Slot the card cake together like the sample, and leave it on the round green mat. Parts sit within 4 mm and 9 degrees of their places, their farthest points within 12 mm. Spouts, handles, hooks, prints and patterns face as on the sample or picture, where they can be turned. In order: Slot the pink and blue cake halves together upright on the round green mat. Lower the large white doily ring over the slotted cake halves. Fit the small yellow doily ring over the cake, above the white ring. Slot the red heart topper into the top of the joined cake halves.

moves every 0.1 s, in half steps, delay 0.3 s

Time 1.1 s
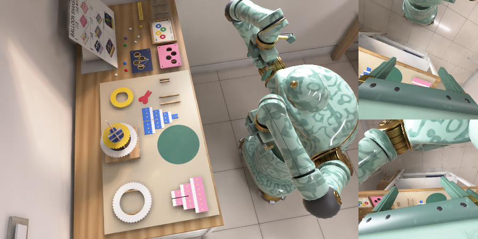C564 R564709405500600500533500406110e549692465 L560726340500600500532500405110e591695279

hold
R503492501 L503492501
R507478503e516476506 L506476501e515474505
R509462503499500503500e526456511 L507460503499500503500e524454508
R509448503e534446512 L509448503e526444511
R503446501e530448507 L503448501e522448512
R496452498e527450504 L496452498e520452513
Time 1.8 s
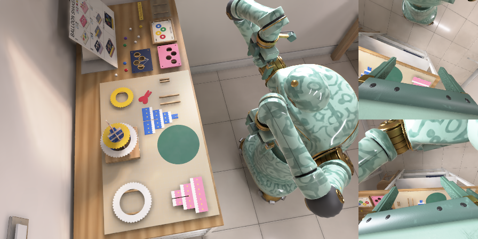C564 R565705405500600500533500406110e551690465 L560723340500600500532500405110e592693280

R493462497e522456508 L496462498e515458509
R496478498499500498500e510466508 L497478499499500498500e508468505
R497492499e500484504 L497494499e503486501
L496502498502500499500e499498498
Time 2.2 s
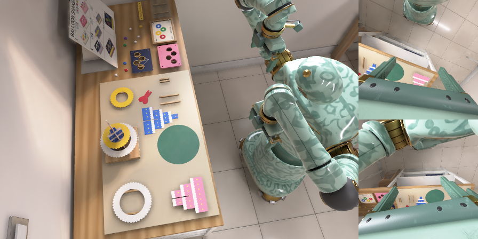C564 R565695405499600500533501406110e558678467 L560712340499600500532500405110e598681282

R497500499
hold
hold
B501500499
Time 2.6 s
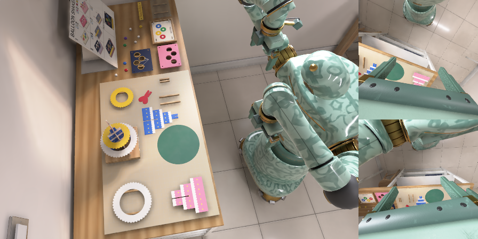C564 R564693405500600500533500406110e559674468 L559711340501600500532500405110e599677283

L501500502 B505501495
B511501489
B515502485
B515502485
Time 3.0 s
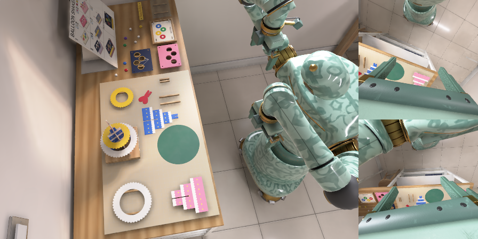C564 R564693405500600500533500406110e559674468 L559711340500600500532500405110e598677282

B512502488
B506501494
hold
hold
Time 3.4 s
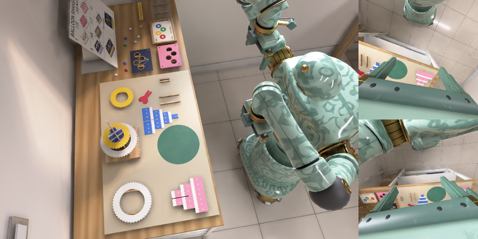C564 R559693406500600500529500404110e557674469 L552711341501600500528500404110e589677282

R486496497499500503460 L495508496500492500472
R464494492499502506460 L484522489500480500500
R435496485498504511460 L470536479500464500500
R413504480496504517476 L461544473500450500500
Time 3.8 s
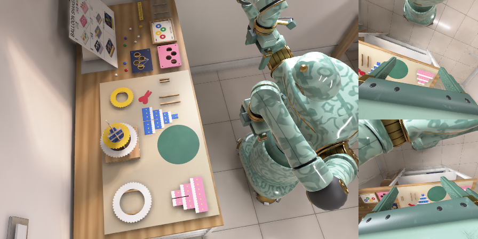C564 R559693406499600500528500404109e557674469 L551711342500600500528500404110e587677282

R402520478496504519500 L457546471500444500500
R398534478495504522500 L455544467500440500500
R399546480495504522500 L455540467500440500500
R404554481496504519500 L453538468498440501500
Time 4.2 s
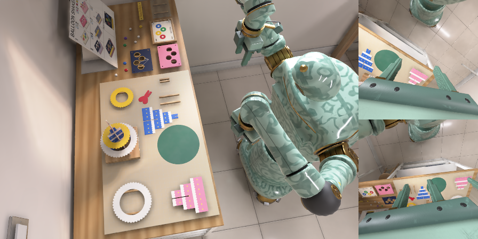C564 R544693403491600498526500403046e556674467 L544719337501600500555500416082e584682279

R409562480496504519500 L453536468498440501500
R413568483496504519500 L455534467500440500500
R418572484495504518500 L456532469501440502500
R423576483496504517500 L456532469499440503500
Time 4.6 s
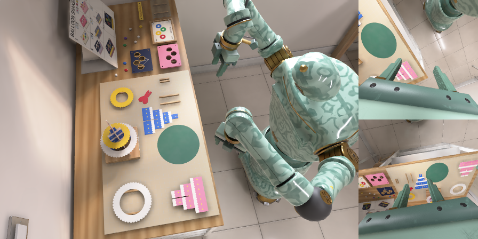C564 R523704398477597496523501403046e548680466 L534728330501600500586499448082e581688277

R425580484496504517500 L455530467498440501500
R429586486496504517500 L455530467498440501500
R436590486497504514500 L456530469498440501500
R442592488497502514500e467562497 L457530471500440500500
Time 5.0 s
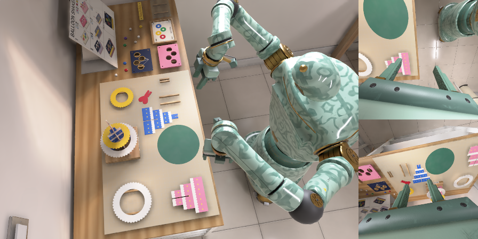C564 R505720395465594494520501402046e540689466 L524735323500600500600500491082e578693275

R447594489496502512500e471562500 L456532469501440502500
R453598490498502511500e477558501 L456532469499440503500e492516503
R459598491498504511500e489532498 L456532469498442501500e479528509
R464600492497502509500e482558498 L456532469498440501500
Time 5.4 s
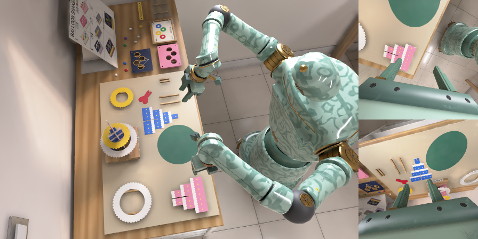C564 R492739392456590493518501402046e533700466 L514742316501600501593499536082e574698276

R470596493497502507500 L456536469498440501500
R477588498497502507500 L457534471498440501500
R487562499 L460538471498442501500
R493538497499500503500 L459540469499440503500
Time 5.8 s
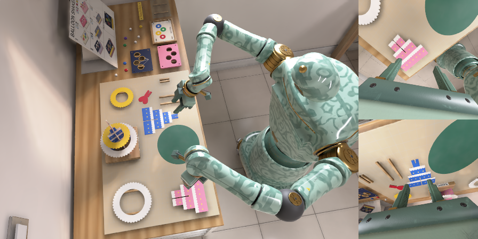C564 R483760390450587493516501401046e528711465 L504749309500600500569500573082e570704278

R499514498 L460544471499440503500
R502502499 L463548472499442503500
L465552475498446501500
L469550477498450501500
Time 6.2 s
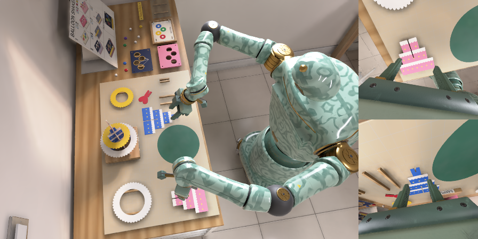C564 R480772390448585492516501401046e526720464 L495758303500600500530500595082e565710282

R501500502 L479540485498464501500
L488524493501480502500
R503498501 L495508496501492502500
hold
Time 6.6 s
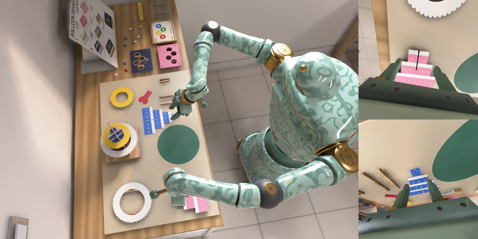C564 R480772390448585492516501401046e526720464 L488769298500600500491501600082e560718289

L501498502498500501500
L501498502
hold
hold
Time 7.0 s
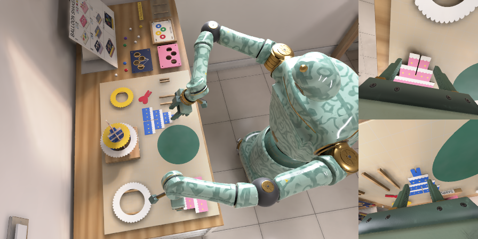C564 R480772390448585492516501401046e526720464 L487771297500600500485500599082e559720291

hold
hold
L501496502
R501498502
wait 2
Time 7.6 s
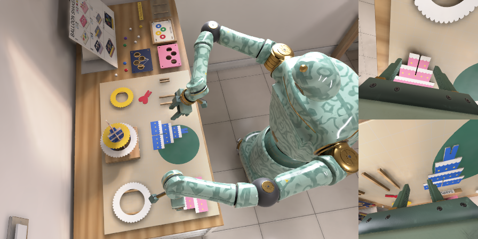C564 R480772390448585492516501401046e526720464 L487771297500600499485501599082e559720290

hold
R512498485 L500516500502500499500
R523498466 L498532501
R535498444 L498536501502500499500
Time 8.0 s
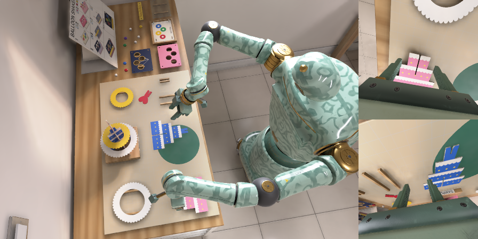C564 R480772390448585492516501401046e526720464 L486771297500600499485501599082e559720291

R545498433 L501526502
R545502433 L501512502
R540510443498500501500
R525522465
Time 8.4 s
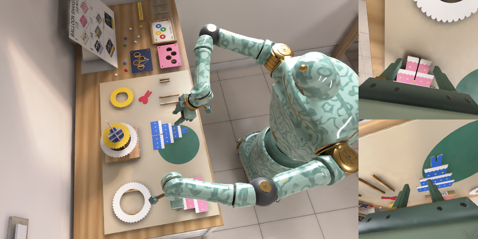C564 R486772381448585492516501401046e524719459 L486777298501600501485499599082e558723291

R512532485
R504528495
R502518499
R501508502
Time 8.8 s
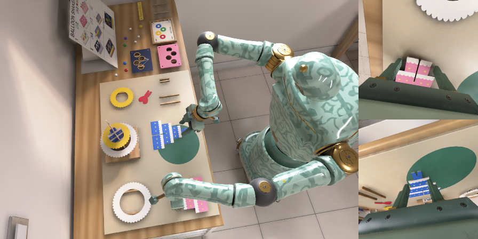C564 R492775371447585492515500401046e522719448 L486778298501600501485499599082e558724291

hold
hold
R501500502500500500460 L502500499500500500460
R501500502500500500460 L503500501500500500460
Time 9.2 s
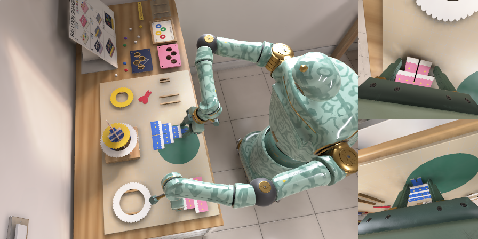C564 R493779371447585492516500401046e521721447 L486778298501600501485499599082e558724291

R502500499500500500475 L501498502500500500460
L500498500500500500490
R500500500 L500498500500500500490
R500492500 L501490502501500502490
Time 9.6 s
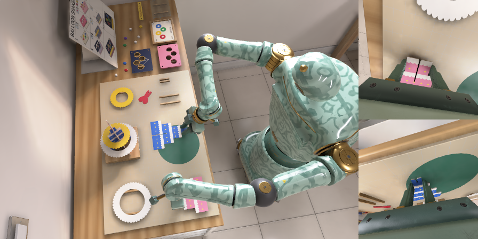C564 R493779371447585492516500401023e521721447 L486778298501600501485499599059e558724291

R499482503 L500478504501502502500
R499458510497502499500 L499456517504506507500
R497438521493506497500e508480528 L497440535507508515500
R493420533491510497500 L493430559512514526500
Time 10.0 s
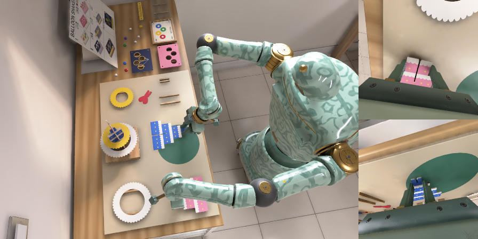C564 R493778371448585492516500401023e521721447 L486777298500600501485499599059e558724291

R488412541486514497500 L489426579517522534500
R487408546482518495500 L487430594521526539500e520500461
R487406549481520493500 L486438604523528542500e514518467
R485408550478524492500 L485448610523528547500
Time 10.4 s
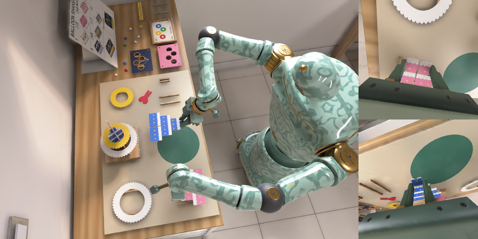C564 R491764376449585490510495401023e523717453 L484765307487599508495492599059e561718286

R484408549475526490500 L486456611524530549500
R484408549470530491500 L487460606525528546500
R485410548467534490500 L493468595522526541500
R484414546465538487500 L494480568517518530500
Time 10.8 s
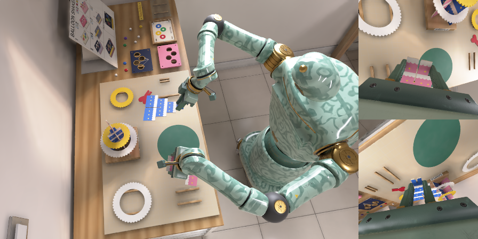C564 R488745387451586485493479402023e528711464 L481752329460587528520479596059e565720279

R485420543462538486500 L497490540511512517500
R486428538462540486500 L498494518505506508500
R488436534464540488500
R488442529462540489500
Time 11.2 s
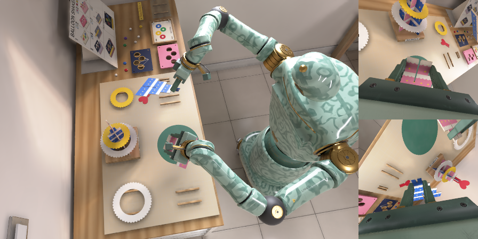C564 R484726397454586475466458416023e533708471 L480746346445570546540474588059e564728277

R489448526461540487500
R490456521465538487500 L503500501
R491464515469534489500
R495476510477524494500
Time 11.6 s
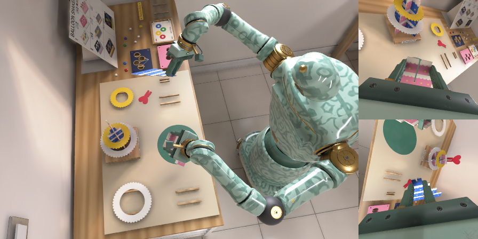C564 R481713404454582465440442444023e536707476 L479746347445568548542474587059e564730278

R497486507486514497500
hold
hold
R503498501500500500500
